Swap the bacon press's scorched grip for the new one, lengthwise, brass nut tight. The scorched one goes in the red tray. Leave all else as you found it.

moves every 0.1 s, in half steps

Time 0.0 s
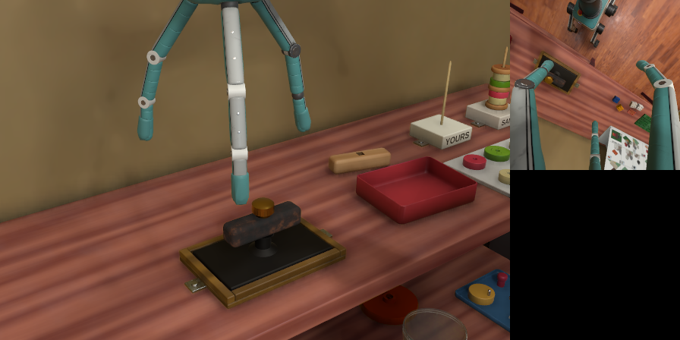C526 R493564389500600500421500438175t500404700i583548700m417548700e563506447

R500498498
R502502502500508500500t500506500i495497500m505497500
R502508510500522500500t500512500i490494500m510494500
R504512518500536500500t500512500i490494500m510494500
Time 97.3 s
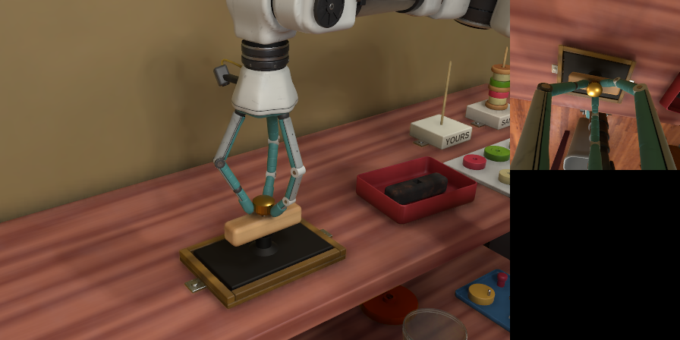C526 R502609438500600500597500524026t500480699i517508699m484510699e582543482

R502498496500596500500
R502498496500618500500e506482500
R502498496500632500500i485494495m511492496
R502498496500636500500e506476498
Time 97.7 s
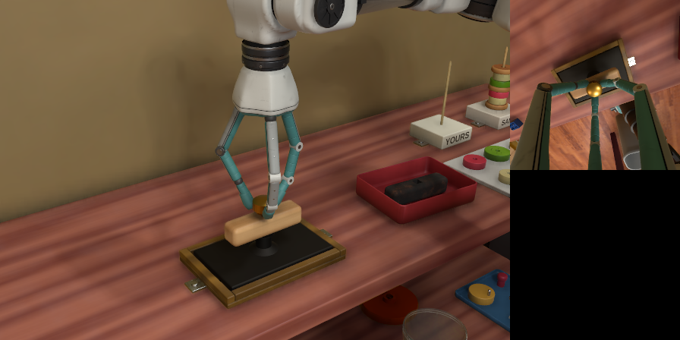C526 R502609438500600500591500459026t500480699i516508699m483509699e583540482

R502498496500638500500
R502498496500638500500
R502498496500638500500e504476496
R502498496500638500500i488493496
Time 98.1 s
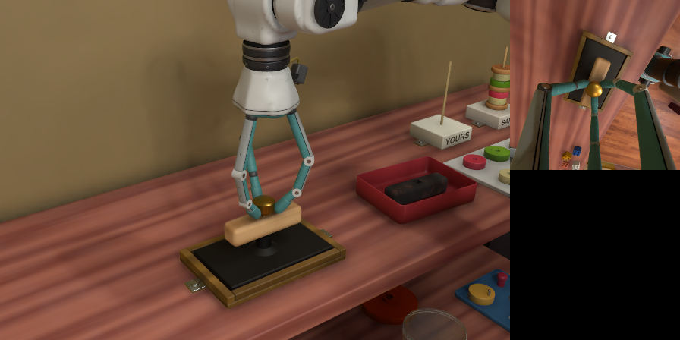C526 R502609438500600500535500406026t500480699i515509699m482509699e583537481

R502498494500638498500
R502498494500638498500e500474494
R502498496500638498500
R502498496500638500500e504468492
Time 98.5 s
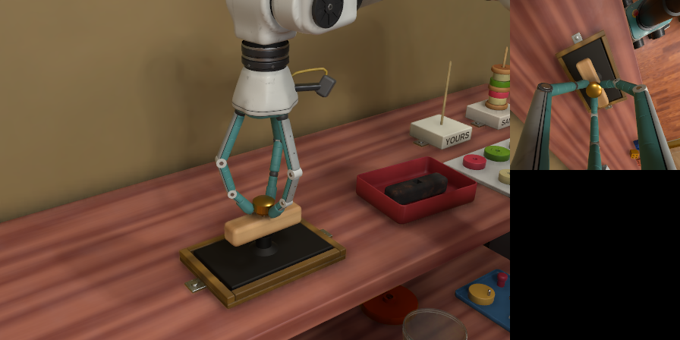C526 R502609438500600500458500409026t500480699i514509699m481509699e584532480

R502498496500638500500
R500498496500638500500
R500498494500638500500i490491496m515492495e498470488
R500498494500638500500
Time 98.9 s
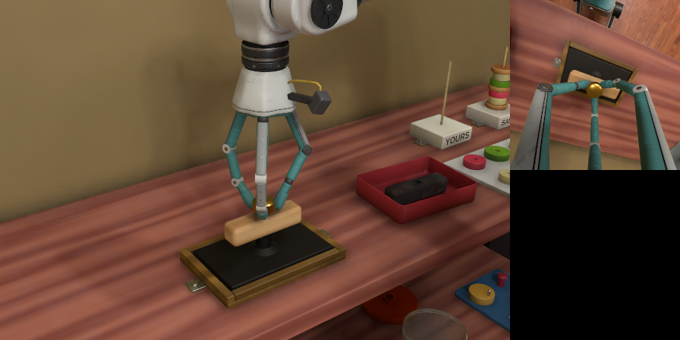C526 R502609438500600500406500466026t500481699i515510699m481510699e584527478

R500498496500638500500e500466486
R500498496500638500500
R500498496500638500500e500464484
R500498496500638500500t500508498i488490495
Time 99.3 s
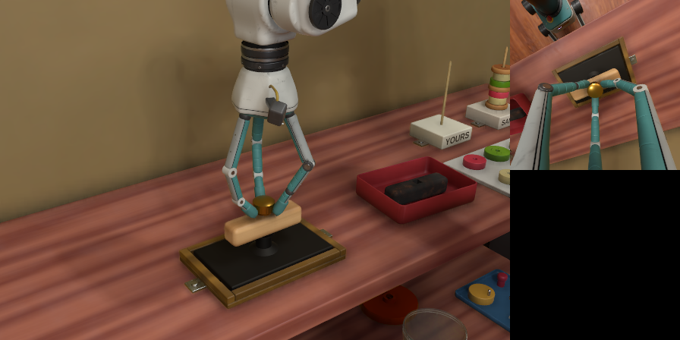C526 R502609438500600500410500543026t500482699i516510700m482511699e584521476

R500498496500638500500e500460480
R500500496498638500500
R500498496498638500500e498456474
R500498496500638500500i486491495m513489495
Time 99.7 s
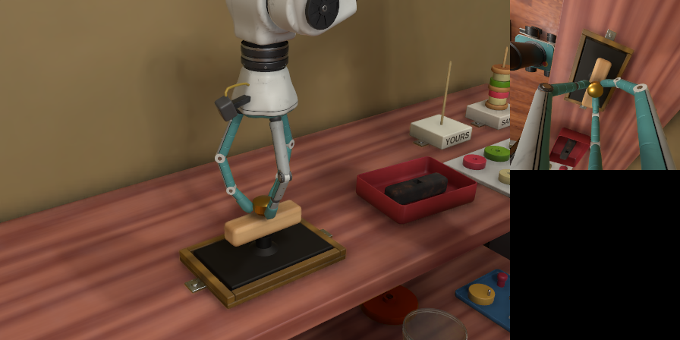C526 R501609438500600499467500594026t500481699i517509700m483511699e584514472

R500498496500638500500
R500498496500626500500
R500498496500606500500
R502498496500576500500t500504499i493496498m506495498e498476482
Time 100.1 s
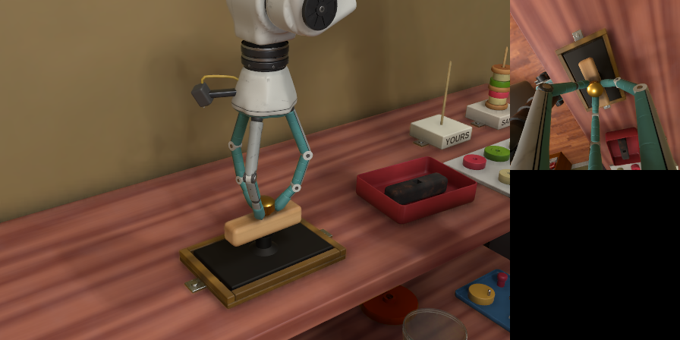C526 R501609438500600500534500594026t500481699i517509700m484511699e584508468

R500498496500544500500t500501500i500501500m500501500
Rt500499500i501501500m499501500
Rt500499500i501501500m498501500
Rt500498500i501501500m497500500
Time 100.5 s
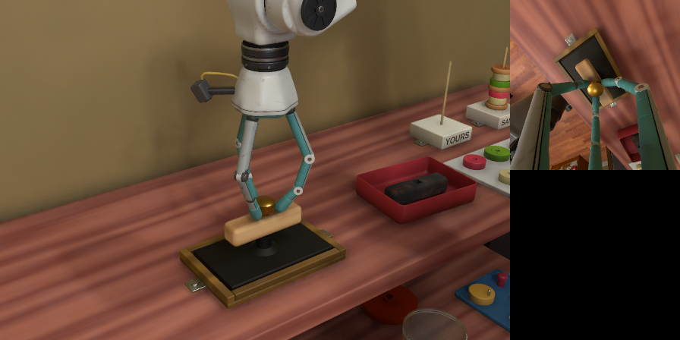C526 R502609438500600500547500588031t500479699i520511700m482512699e584506466

Rt500497500i501501500m497501500
Rt500495500i504503500m496501500
hold
Ri502502499m498500500
Rt500499500
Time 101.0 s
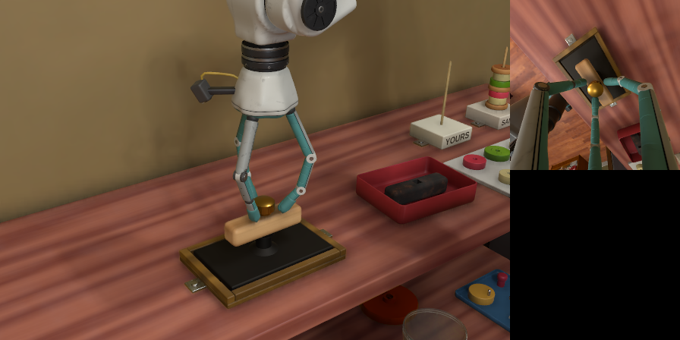C526 R501609438500600500546500589040t500474699i523514699m478513699e584506466

Rm499500500
R500498498
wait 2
R500498498500478500500
R498498498500452500500
R500498498500418500500e502530522
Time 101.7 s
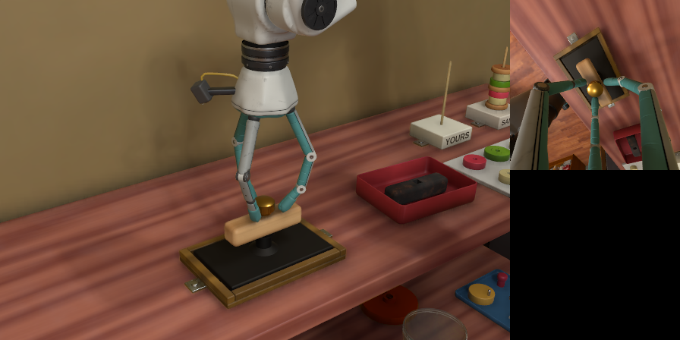C526 R501609438499600500537501593040t500474699i523514699m477513699e584507467

R500500498500390500500
R500498498502372500500
R500498498500366500500e501544528
R500498498500364500500
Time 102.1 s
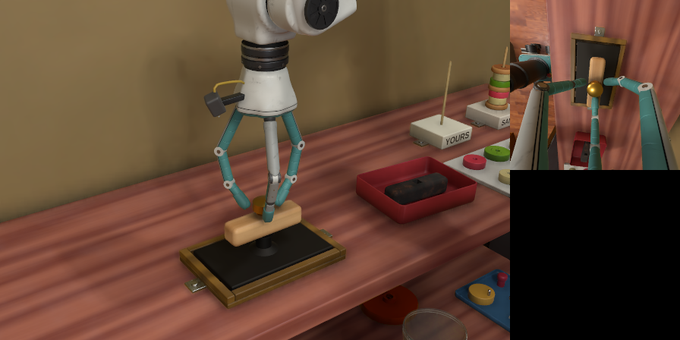C526 R502609438500600500471500596040t500474699i523514699m477513699e584513472

R500498496500362500500
R500498496500362500500e500542522
R500498498500362500500
R500498498500362500500
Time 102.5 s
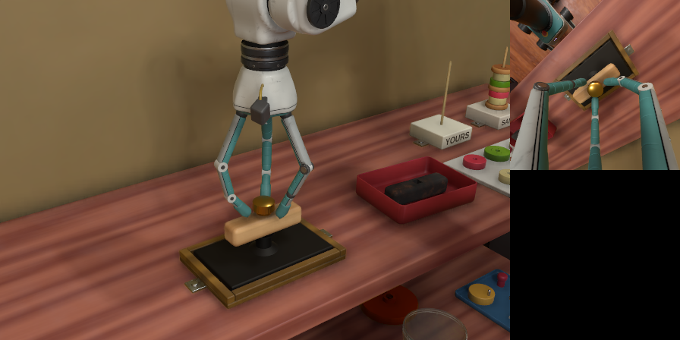C526 R502609438500600499412500547040t500474699i523514699m477513699e584520475

R500500498500362500500e498538516
R500500498500362500500
R498498498502362500500
R500498496502362500500e498536512
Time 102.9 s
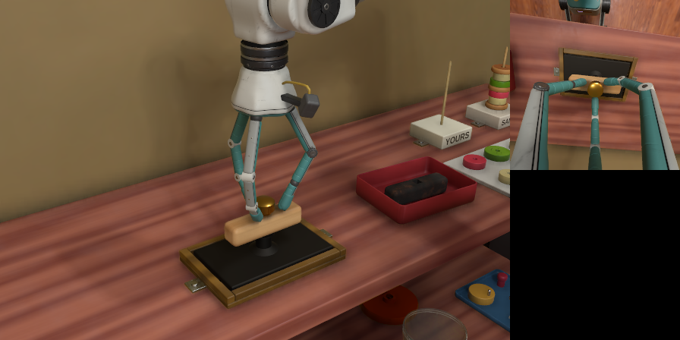C526 R502609438500600499405500470040t500474699i523514699m477513699e584526478

R500498498500362500500
R500498498500362500500e498530512
R500498498500362500500
R500498496500362500500
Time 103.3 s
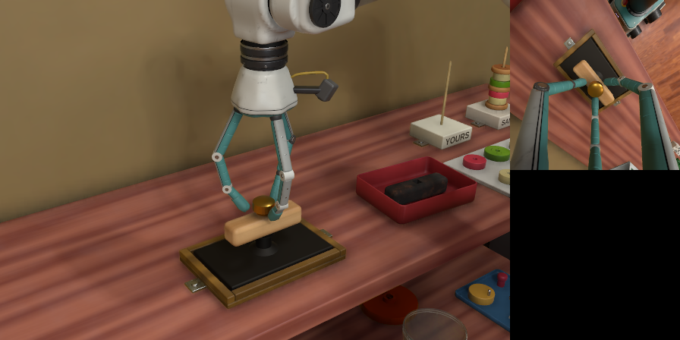C526 R502609439500600500454500411040t500474699i523514699m477513699e583531480

R500500496500362500500e496528506
R500500498500362500500
R500498498500362500500
R500496496500360500500e500524506
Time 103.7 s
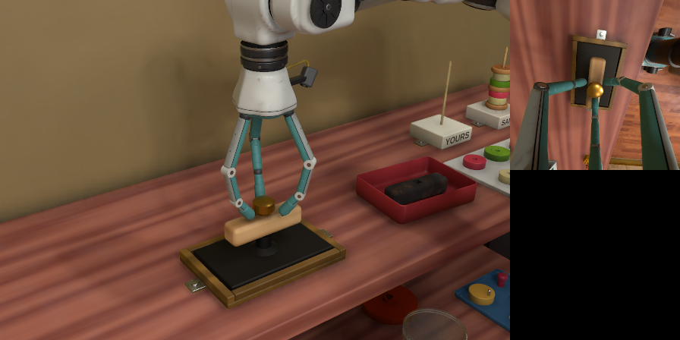C526 R502609439500600500531500405040t500474699i523514699m477513699e583536481

R500498496500360500500
R498498496500362502500
R500500496500362502500e502524506
R500498498502362500500
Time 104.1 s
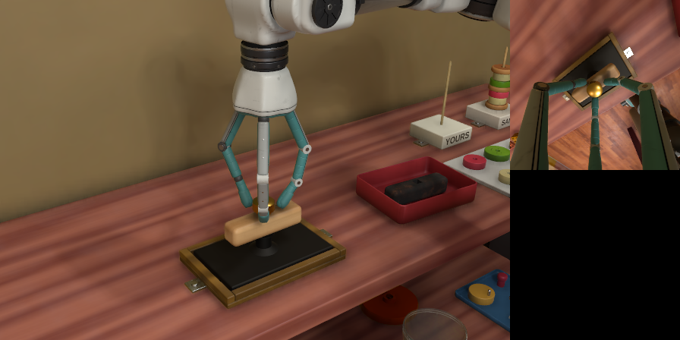C526 R502609438500600500585500447040t500474699i523514699m477513699e583540481

R500498498502366500500t500502500i499499500m502499500
R500498496500384500500t500505500i497498500m504498500e502516504
R500498498500408500500
R500498498500442500500t500505500i497498500m504498500
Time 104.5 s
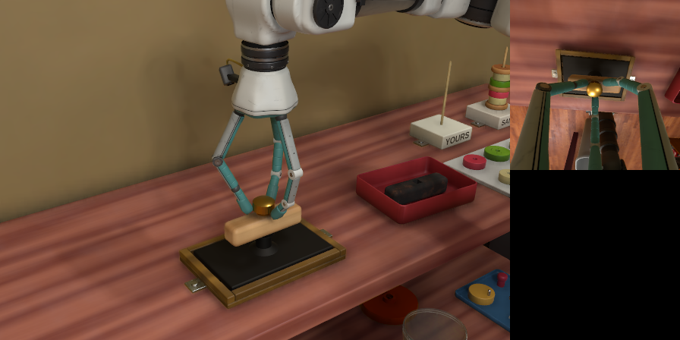C526 R502609439500600500597500523033t500478699i521512699m480512699e582543482

Rt500500501i497498500m503498500
Rt500499500i497498500m504498500
Rt500500499i497498500m499500500
Rt500500499i497498500
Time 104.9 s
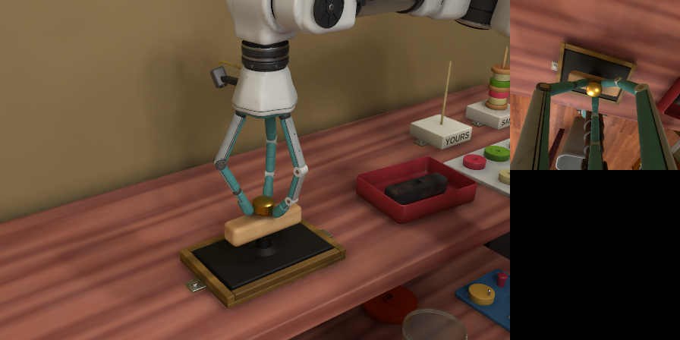C526 R502609439500600500594500535030t500477699i517510699m481511699e582543482

Rt500501500i500501500m500499500
R500498496500512500500t500508498i491495497m511493497
R500498496500532500500t500513497i486492495m516491495
R500498498500564500500t500511497i488493496m513492496
R502498498500596500500t500512497i485492495m514491495e504488500
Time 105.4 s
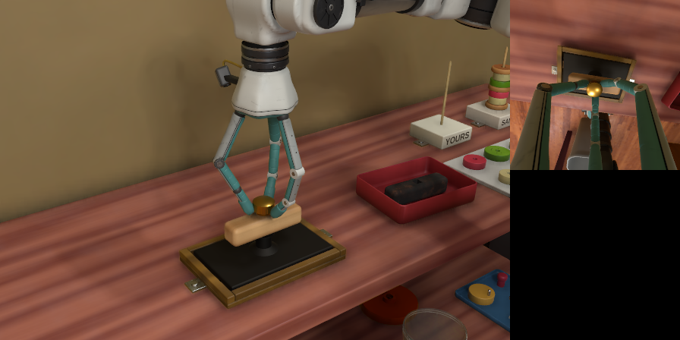C526 R502609438500600500598500520026t500479699i517509699m484510699e582543482

R502498498500620500500t500513495i482491493m517489493
R502498496502632500500t500514495m517488493
R502498496502636500500m518488492e502476496
R502498496500638500500t500515496i483490494
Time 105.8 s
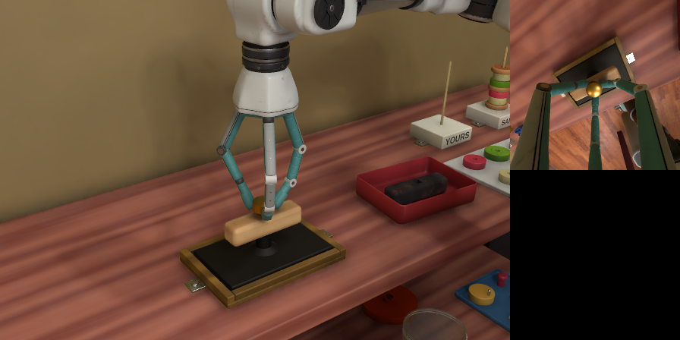C526 R502610438500600500587500451026t500479699i515509698m483510699e583540481

R502496496500638500500t500517495i480489492m521486491
R502498496500638500500t500519494i478488491m524485490e504474496
R500498496500638500500t500520493i478487490m525484489
R500496496500638500500i479487491m525483489
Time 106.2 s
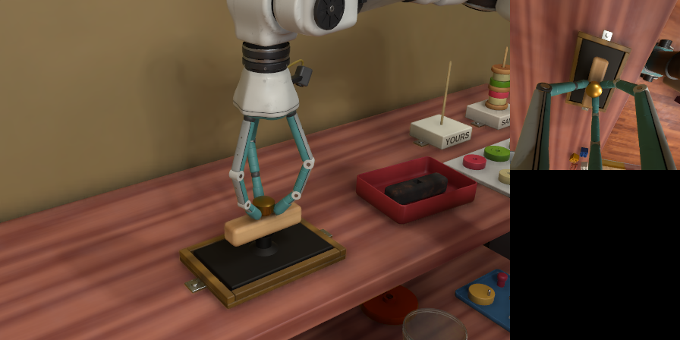C526 R502610438500600500536500407025t500479699i514509698m484510699e583536481

R502498496500638500500e502476494
R502496496500638498500
R502496496500638498500e500468490
R500498496500640500500
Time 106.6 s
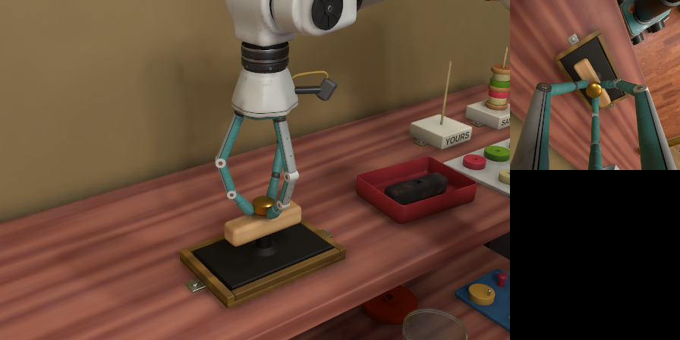C526 R502610438500600500450500413025t500480698i514509698m483511699e584531480

R502498496500640500500
R502498496500638500500e500472490
R502496496500638500500t500518494i479485491m524481489
R500498496500638498500e500466486
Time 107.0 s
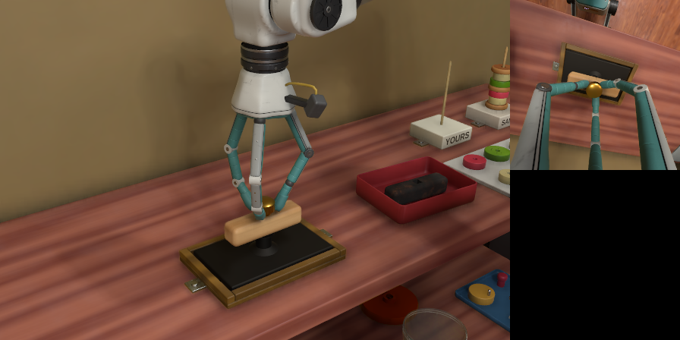C526 R501610438500600500403500475025t500480698i514510698m483511699e584526478

R500496496500638498500
R502498496500638500500e500464484
R502498496500638500500
R502498496500638500500e500462482
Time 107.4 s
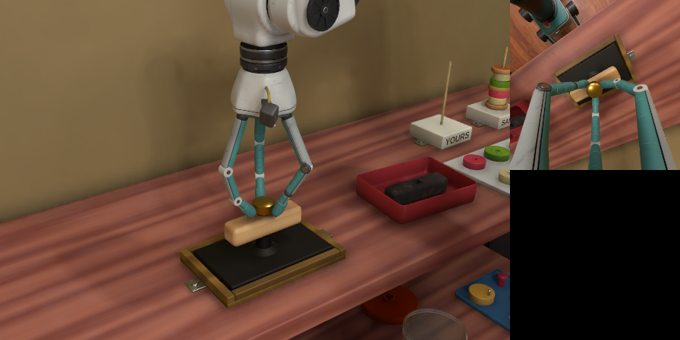C526 R501610438500600500414500551025t500480698i515510699m484511699e584520475

R502498496498638500500
R502496496500638500500e498460478
R500498496500640500500t500518495i477485490
R500498496500640500500e499456472
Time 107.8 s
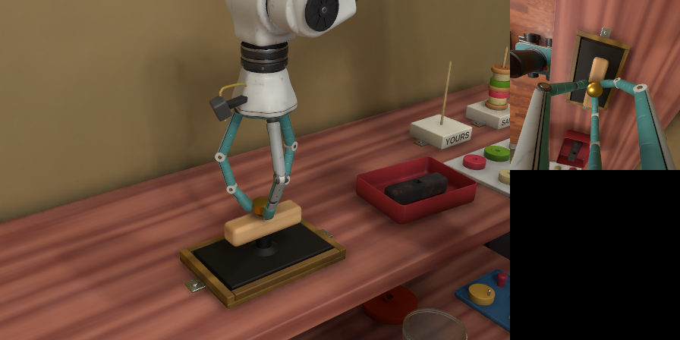C526 R501610439500600500476500597025t500480698i516509699m484510699e584514472

R500498496500628500500
R500498496500606500500
R500498496500574500500t500509497i487493495m512491495
R500498496500542500500t500501500i499500500m500500501
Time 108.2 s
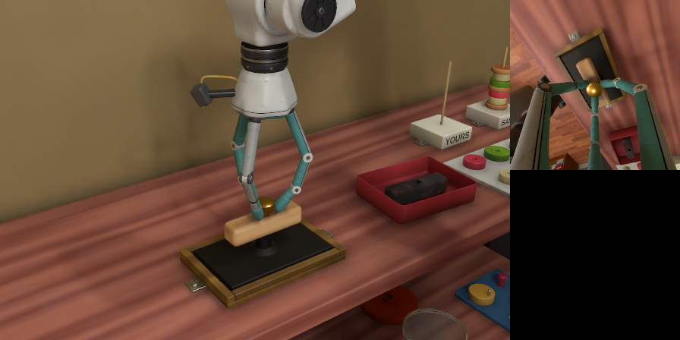C526 R501610439500600500539500592026t500480698i516509699m483510699e584508468

Rt500499500i501501500m499500500
R500498496500506500500t500499500i501501500m499500500
R500498496t500498500i501501500m498500500
Rt500497500i501501500m498501500
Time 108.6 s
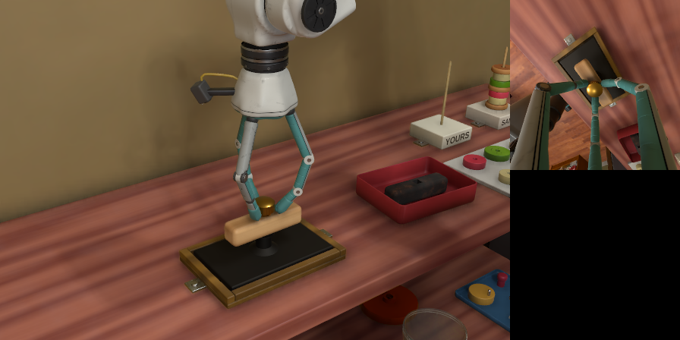C526 R501610439500600500547500588030t500478699i518511699m482511700e584507467

Ri502501500m497501500
Rt500500499
R500498498500496500500t500500499i503502500m498501500
R500498498500478500500t500499501m498501500e500508506
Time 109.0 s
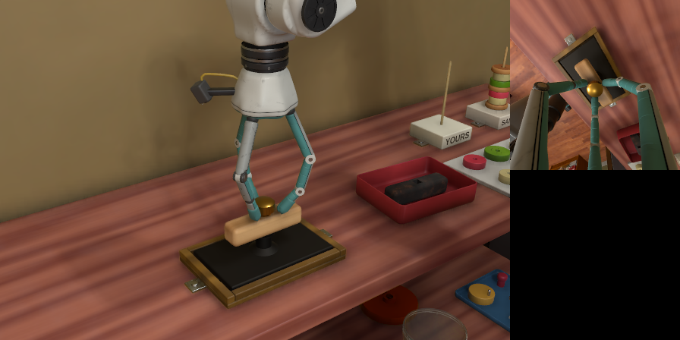C526 R502610438500600500545500589036t500476698i521512699m478512700e584507467

R500498498500454500500t500498501i502501500
R500498496500418500500
R500498496500390500500t500499500i501500500e502538526
R500498498500372500500
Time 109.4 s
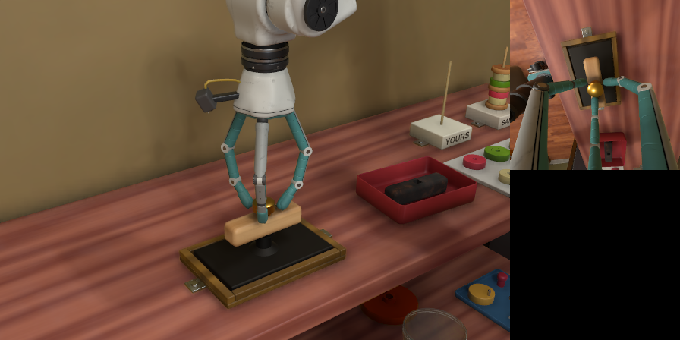C526 R502610438500600500500500600039t500474699i523513699m477513700e584511470

R498498498500366500500e502542526
R500500498500364500500
R500498498500362500500
R500498498500362500500e502542522
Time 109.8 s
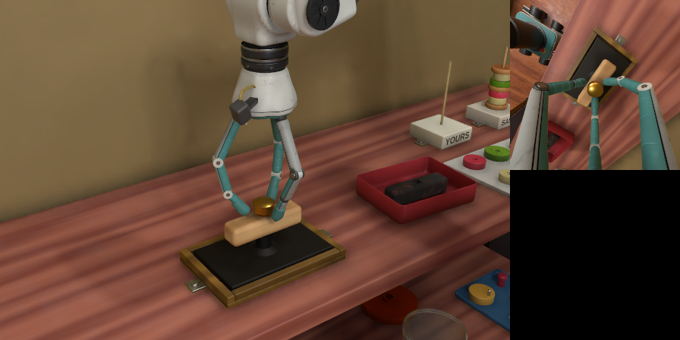C526 R502610438500600500429500571040t500474699i523513699m477513700e584518474

R500498498500362500500
R500498496500362500500
R500498496500360500500e496538514
R500498498500360500500
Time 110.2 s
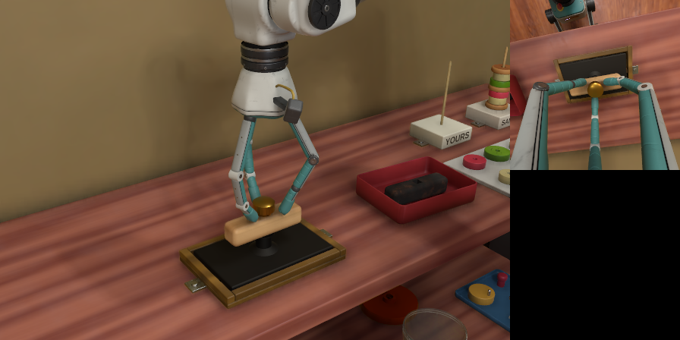C526 R502610438500600499400500499040t500474699i523513699m477513700e584524477

R500498498500362500500e500532512
R500500496500362500500
R500498496502362500500e500532510
R500500496500362500500
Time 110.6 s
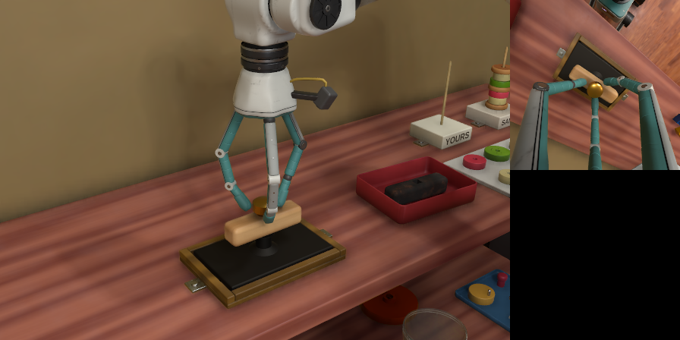C526 R502610438500600500431500428040t500474699i523513699m477513700e584530479

R500498498500362500500e496528506
R500498498500362500500
R500498498500360500500
R500498496500360500500e498526506
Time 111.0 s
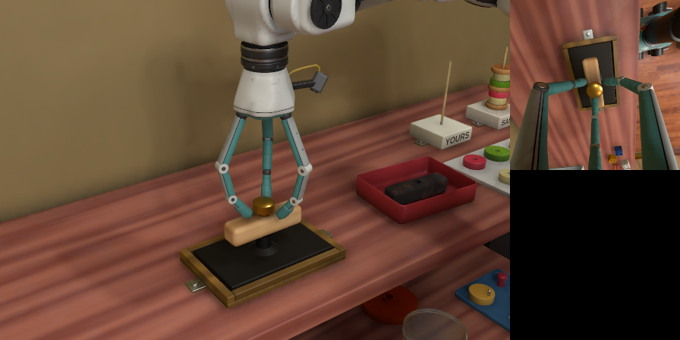C526 R502610438501600500503500400040t500474699i523513699m477513700e583535480

R500498498500362500500
R500498496500362502500
R500498496500362502500e500526506
R500498496500360502500
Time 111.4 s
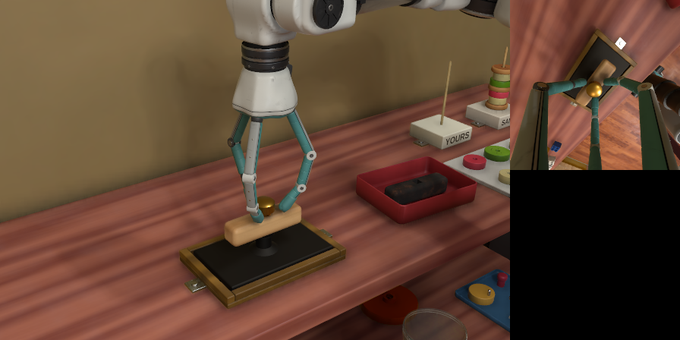C526 R502610438500600500573500432040t500474699i523513699m477513700e583539481

R500498498502360500500e500518504
R500498496502362500500
R500498496502366500500t500502500i498499500m503499500
R500500496500384500500t500504500i496498500m505497500e498518502
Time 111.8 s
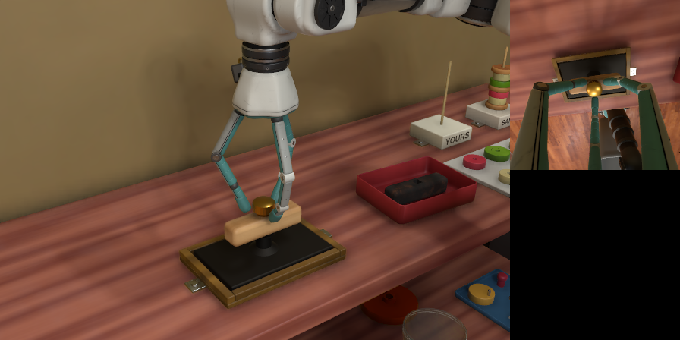C526 R502610438500600500600500503037t500475699i522512699m479512700e583542482

R500498498500408500500i496498500
R500498498500442500500t500504500i496498500m505497500
Rt500504500i496498500m505497500
Rt500499500i496498500m505497500
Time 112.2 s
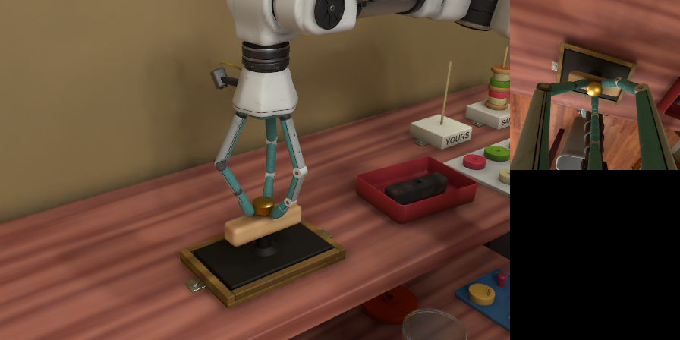C526 R502610438500600500593500536029t500478700i518510700m483510700e582544482

Rt500501500i499499500m503499499
Rt500509497i490494496m512494495
Rt500518494i481489492m521489491
R500498496500512500500t500522493i474485489m526485489
R500498496500532500500t500517495i479488492m522487491
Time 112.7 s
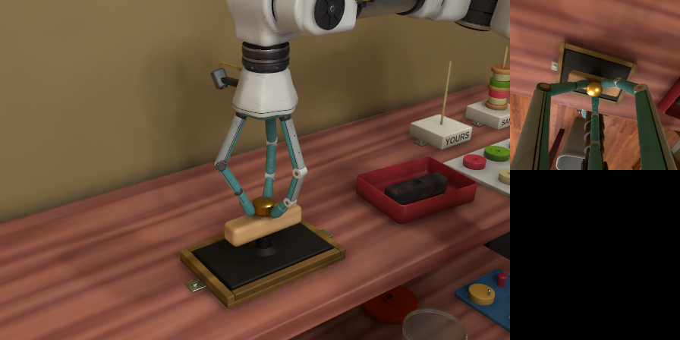C526 R502610438500600500594500533025t500480698i517509699m485509699e582544482

R500498496500564500500t500513496i483490493m517489493
R500498496500596500500e504488500
R502498496500620500500
R502498498500632500500e504478498
